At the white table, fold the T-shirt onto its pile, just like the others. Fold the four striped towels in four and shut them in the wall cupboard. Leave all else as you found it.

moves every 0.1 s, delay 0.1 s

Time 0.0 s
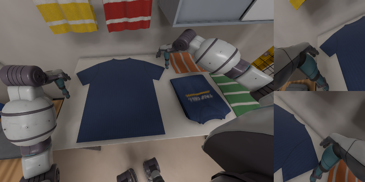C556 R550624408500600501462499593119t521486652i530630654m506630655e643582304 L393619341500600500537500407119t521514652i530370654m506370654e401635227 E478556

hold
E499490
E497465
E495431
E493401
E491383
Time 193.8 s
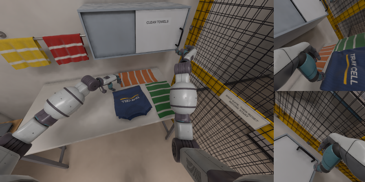C546 R586570435483505598598491517056t521520653i529596654m506596655e563641287 L458640404521593532449538423055t521480653i530404655m506404655e366611276 E500546

R505482511503505509500e506487519 L508498496499503500500
R503490507502503506500e504492512 L505500497
Re501496505
R500500501500501501500
hold
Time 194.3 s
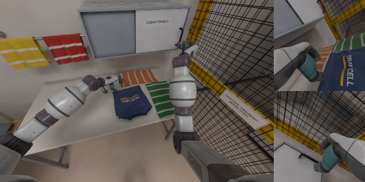C546 R588565439488500599599500512056t521520653i529596654m506596655e565637292 L461639403521593531447537424055t521480653i530404655m506404655e367611276 E500546

hold
R500500503t500502500i500499500m500498500e509498502
R500498508t500505500i500495500m500495500e515495505
R501497515m500495500e519490509
R500498520t500505500i500496500m500496500e522486513
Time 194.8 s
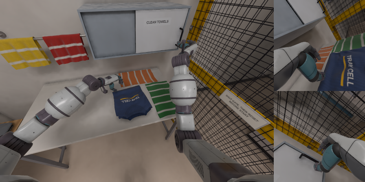C546 R588564442488500599599500512048t521523654i529592654m506592655e569635295 L461639403521593531447537424055t521480653i530404655m506404655e366611277 E500546

R500498523t500504499e523484514
R499500524t501513498i500493499m500495499e522483515 L500501500
R499499524t500501500i500499500m500499500e520482515
R499500522e510485514
R499499516m500502500
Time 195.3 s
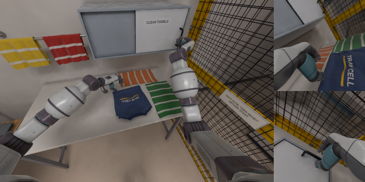C546 R587563456488500599599500512040t522528653i529589654m506588655e579626303 L461639403521593531447537424055t521480653i530404655m506404655e366611277 E500546

R498500509
R499499504
hold
R500500500
hold
Rt500503500i500499500m500499500
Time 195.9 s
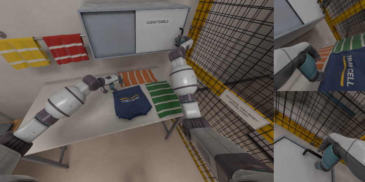C546 R587563458488500599599500512042t521527653i529589654m506589654e578625305 L461639403521593531447537424055t521480653i530404655m506404655e366611277 E500546

Rt500506500i500496500m500495500
hold
Rt500505500i500496500m500495500
Rt500504500i500496500m500495500
Rt500504500i500496500m500495500
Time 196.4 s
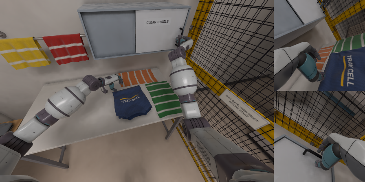C546 R587563458488500599599500512027t522535653i529583654m506582654e578625305 L461639403521593531447537424055t521480653i530404655m506404655e367611277 E500546

Rt500504500i500496500m500495500
Rt500504500i500496500m500495500
Rt500504500i500496500m500495500
Rt500504500i500496500m500495500
Rt500504500i500496500m500495500
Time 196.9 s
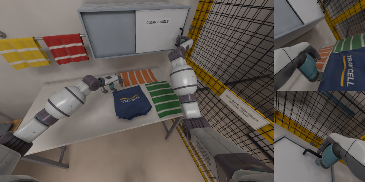C546 R587563458488500599599500512015t522541653i529578654m506575654e578625305 L461639403521593531447537424055t521480653i530404655m506404655e367611277 E500546

Rt499504500i500496500m500495500
Rt499505500i500496500m500495500
Rt499500500i500496500m500495500
Rt500499500i500496500m500495500
Ri500495500m500500499
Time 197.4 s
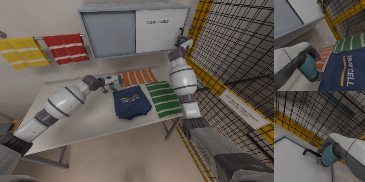C546 R587563458488500599599500512007t521543654i529571654m506568655e578625305 L461639403521593531447537424055t521480653i530404655m506404655e367611277 E500546

Ri501495500m500501499
Ri501495500
Rt500506498i500498499m500498499
Rt501515496i499493497m500495499
Rt502522492i499488494m500493497
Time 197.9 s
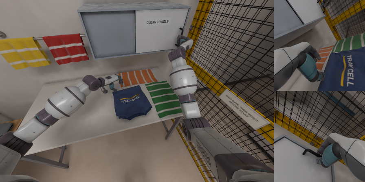C546 R587563458488500599599500512003t521544653i530567654m506568654e578625305 L461639403521593531447537424055t521480653i530404655m506404655e367611276 E500546

Rt503523492i499486494m501492497
hold
hold
hold
Rm500493496
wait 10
Rt502520492
hold
hold
R500500497
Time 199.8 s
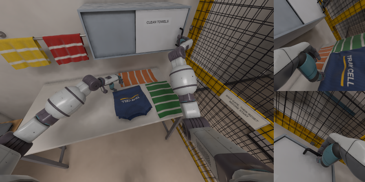C546 R587563458488500599599500512000t521547652i529566654m506566654e578625305 L461639403521593530447537424055t521480653i530404655m506404655e367611276 E500546

R498500496
R494500495
R490500494
R487500493t501519494m501492496e501502497
R487500493e507501498
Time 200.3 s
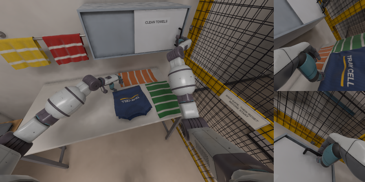C546 R582563457488500599599500512000t521547652i529567654m506566654e577625305 L461640403521593530447537424055t521480653i530404655m506404655e367611276 E500546

R488500493e508500498
R489500494e506500498
R492500495e503500498
R495500495
hold
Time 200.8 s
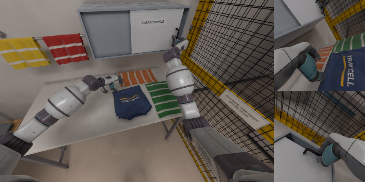C546 R577563456488500599599500512000t521548653i529567654m507566654e578625305 L461640403521593530447537424055t521480653i530404655m506404655e367611276 E500546

hold
hold
R496500495
R490500494500499499500
R481500492500497499500
R474500490500496500500e494506496 L500499499
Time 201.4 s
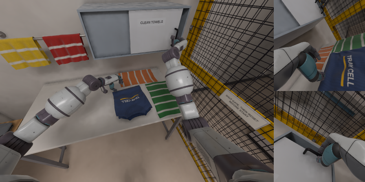C546 R574563455487500599599500513000t521548653i529567654m507566654e577626304 L461640403521593530447537424055t521480653i530404655m506404655e367611276 E500546

R469500489500496500500e493506496
R468500489500496500500e501502497
R468500489500496500500e509499498
R469500489500496500500m500491495e505500499
R468500489500495500500e496504498
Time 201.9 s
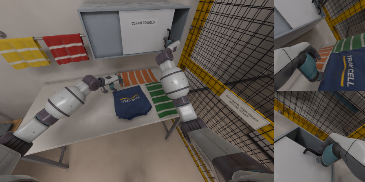C546 R558563451480500598598500520000t521548653i529567654m507566654e576627303 L461639403521593530447537424055t521480653i530404655m506404655e367611276 E500546

R467500488500495500500e494504498
R466500488500496500500e503499500
R467500488500497500500e505496502
R468500488500497500500e497499501
R467500487e489503500
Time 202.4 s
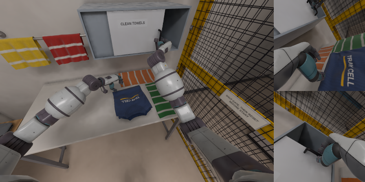C546 R538563446473499596596500527000t521548653i529567654m506566654e574626304 L461639403521593530447537424055t521480653i530404655m506404655e366611276 E500546

R467500487500498500500
R466500487500497500500
R467500487e484504499
R468500487500498500500e485503499
R469500487500498500500e485503499
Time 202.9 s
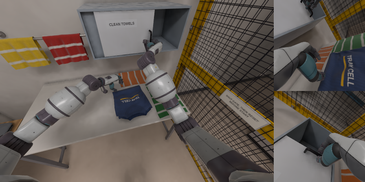C546 R523563442471500596596500529000t521548653i529567654m506566654e566628304 L461639403521593530447537424055t521480653i530404655m506404655e367611276 E500546

R471500487500498500500e486503498
R478500489500498500500
R486500491
R494500493
hold
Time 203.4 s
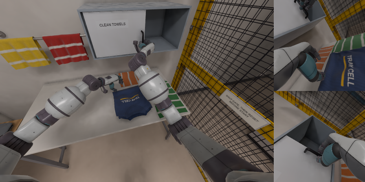C546 R511563439468499595595500532000t521548653i529567654m506566654e560628304 L461639403521593530447537424055t521480653i530404655m506404655e367611276 E500546

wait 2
Rt500514495i500490496m500493496
Rt500505499i500496499m500498499
Rt500499500i500501500m500501500
hold
Rt500500499i500500499m500500499
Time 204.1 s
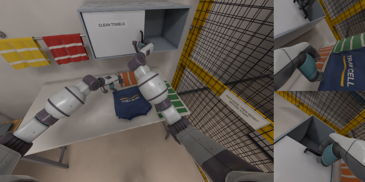C546 R510563438468499595595500532003t521546653i529569655m506568655e560628304 L461639403521593530447537424055t521480653i530404655m506404655e367611276 E500546

Rt500500499i500500499m500500499
Rt500498500i500501500m500501499
Rt500494500i500506500m500507499
Rt500489500i500511500m500512499
Rt500488500i501513499m500515499
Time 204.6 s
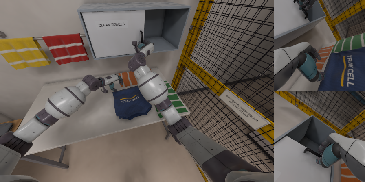C546 R511563438468499595595500532013t521541653i529574654m506574654e560629304 L461639403521593531447537424055t521480653i530404655m506404655e367611276 E500546

Rt500488500i501511500m500512500
Rt500490501i501510501m500509501
Rt500493500m500505501
hold
Ri500501500
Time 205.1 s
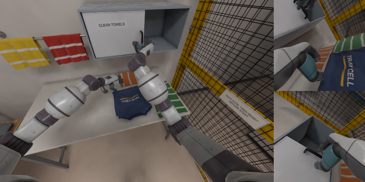C546 R511563438468500595595500532045t521525653i530590655m506590654e560629304 L461639403521593531447537424055t521480653i530404655m506404655e367611276 E500546

hold
hold
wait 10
R501500496
R503500491
R506500483e518502496
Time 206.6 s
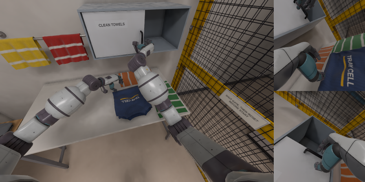C546 R511563435468500595595500532046t521525653i530591655m506591654e561630303 L461639403521593530447537424055t521480653i530404655m506404655e367611276 E500546

R508500477e529500496
R510500474e525503492
R509501475e516507489
R506501481e510507490
R503500488
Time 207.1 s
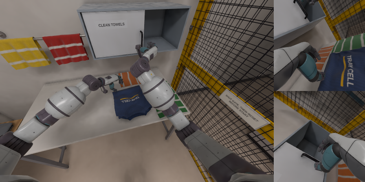C546 R515563423468500595595500532046t521525653i530591655m506591654e571632299 L461639403521593530447537424055t521480653i530404655m506404655e366611277 E500546

R502499495
hold
hold
hold
hold
hold
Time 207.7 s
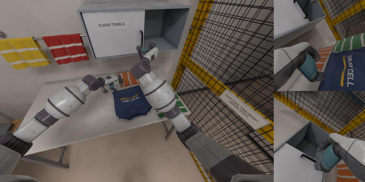C546 R516563422468499595595500532046t521525653i530591655m506591654e572632298 L461639403521593531447537424055t521480653i530404655m506404655e367611277 E500546

R501503497498499498500t501498501i500502500m500503500 L498501502t500498500i500501500
R502507493495499496500 L496502504501500499500t500493500i500504500m500502500
R503513488492498494500t500499500m500502500 L492502507502500499500t500498500i500502500
R504518484490497491500e519501493 L489503510502500499500t500497500i500502500
R504521482489496489500e523500492 L487503512502500498500t500502500m500501500
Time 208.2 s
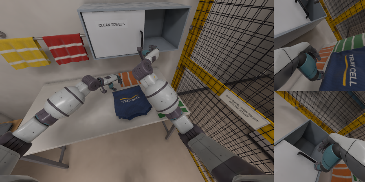C546 R517570416466515593593493536050t521523653i530593655m506593654e577633296 L457640407523592533447540425048t521476653i529407655m506406655e366610276 E500546

R504523482488496489500e521499493 L487504512502500498500
R503524483487496489500e519498494 L487503512502500499500
R502524483487496489500e517498495 L487504512503500499500
R502525484487496489500e516497496 L488503511503500498500
R501527484487496489500e514497496 L489504510502500498500
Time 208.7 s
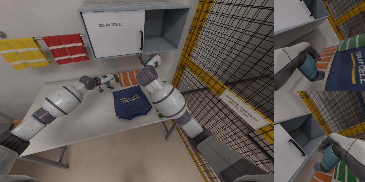C546 R518583407465540585589485544050t521523653i530593655m506593654e587633292 L451642412525590536448544427050t521477653i529407655m506407655e365609277 E500546

R500525485487496488500e512496498 L489503510502500499500
R500527486486496488500e510496499 L490503509502500499500
R500529487487496489500e509497500 L490505509502500499500
R498529487487496489500e507498500 L490503510
R497529487487496489500e504497501 L490503509501500499500
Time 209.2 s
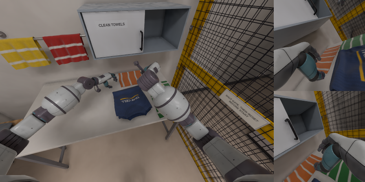C546 R518600399471566570581478555050t521523653i530593655m506593654e593631290 L446644418527588539449547428050t521477653i529407655m506407655e364607278 E500546

R496528488487496489500e503496502 L491500510
R496531487487496488500e501498502 L491504508501500499500
R494532487487496488500e499499503 L492504508
R493533488487497489500e497499504 L491503508501500500500
R492533489487497489500e495498505 L491501508502500499500
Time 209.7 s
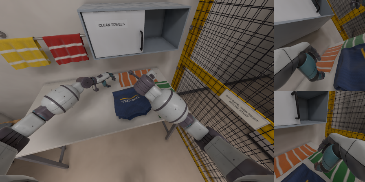C546 R516617391483585550572476565050t521523653i530593655m506593654e593630292 L441645423529587540450550429050t521477653i529407655m506407655e365606280 E500546

R492535489486496489500 L491503507
R491535489487496489500 L492503507
R490535489487496489500 L493502507501499500500
R489536490487496489500e489500506 L493502507501499499500
R488535490488496489500e488499507 L493502506501500499500
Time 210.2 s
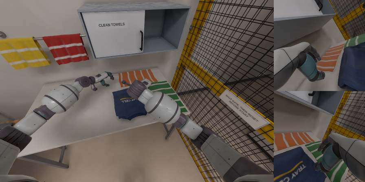C546 R511637384499596528562479576050t521523653i530593655m506593654e588631294 L437646427530586542451552430050t521477653i529407655m506407655e366607281 E500546

R489533492489497490500e487500506 L494501506
R492526494491498493500 L497502504501500500500
R495517496494498495500 L498501502
R498508498
L500499500
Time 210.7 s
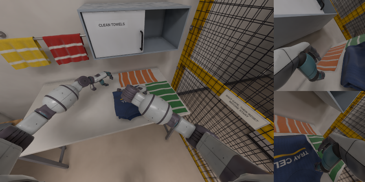C546 R508649381510598515556482581050t521523653i530593655m506593654e584631295 L435647429530585543451553430050t521477653i529407655m506407655e367608282 E500546

hold
hold
L500504500
L500507499
L500513498e502504498
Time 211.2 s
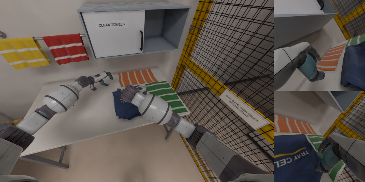C546 R508649381510598515556482581050t521523653i530593655m506593654e584631295 L435648428530585543451553430050t521477653i529407655m506407655e368608282 E500546

L500516497e503505498
L500515498e503506497
L500510499e502504498
hold
R500499500 L501500500
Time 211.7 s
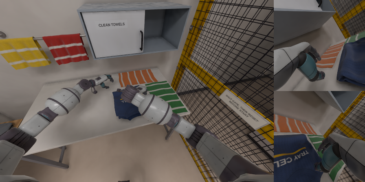C546 R508649381510598515556482581050t521523653i530593655m506593654e584631295 L435654427530585543451553430050t521477653i529407655m506407655e369610280 E500546

hold
hold
hold
B501502494
B503506483
B506511470
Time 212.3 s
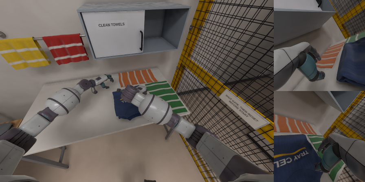C546 R508649381510598515556482581050t521523653i530593655m506593654e583631296 L435654428530585543451553431050t521477653i529407655m506407655e368610281 E500546

R499501501 B509516459
B511520449
B513523440
B515525432
B516527427
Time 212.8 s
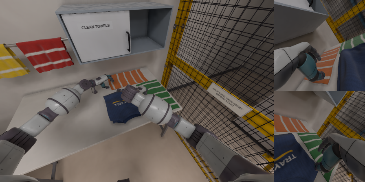C546 R508649381510598515556482581050t521523653i530593655m506593654e584631294 L435654428530585543451553430050t521477653i529407655m506407655e369610285 E500546

B517528424
B517529423
B517528423
B517527425
B516526430
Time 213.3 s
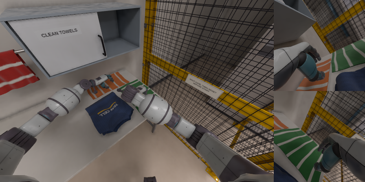C546 R508649381510598515556482581050t521523653i530593655m506593654e585631294 L435654428530585543451553430050t521477653i529407655m506407655e369610285 E500546

B514524437
B511520445
B509517455
B507513466
B505508477
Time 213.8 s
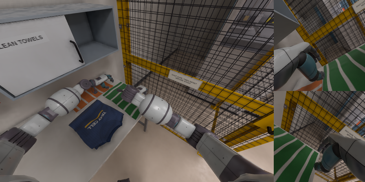C546 R508649381510598515556483581050t521523653i530593655m506593655e584631294 L435654427530585543451552430050t521477653i529407655m506407655e369610282 E500546

B502504489
hold
hold
hold
hold
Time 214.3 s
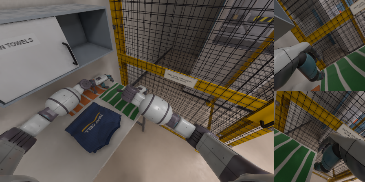C546 R508649381510598515556482581050t521523653i530593655m506593654e584631295 L435654428530585543451553430050t521477653i529407655m506407655e369610281 E500546

hold
hold
hold
hold
Le503504499
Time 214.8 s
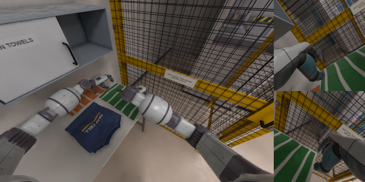C546 R508649381510598515556482581050t521523653i530593655m506593654e584631295 L435654427530585543451553430050t521477653i529407655m506407655e369610281 E500546

Le510513496
Le516521494
Le520524494
Le522525494
Le524524495
